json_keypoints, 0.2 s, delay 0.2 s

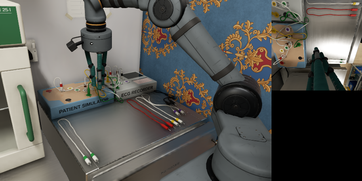R 594 59 148, 9 -7 -99, -72 -69 -2, 20. Camera -55 392 451, 72 -56 -41, -60 -80 5
{"arm": {"points": [582.9, 66.7, 267.5, 608.2, 72.5, 148.7, 579.6, 44.9, 147.9]}}

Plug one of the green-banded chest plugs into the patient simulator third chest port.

{"arm": {"points": [534.8, 130.5, 246.4, 530.0, 144.9, 125.7, 503.0, 115.9, 129.9]}}
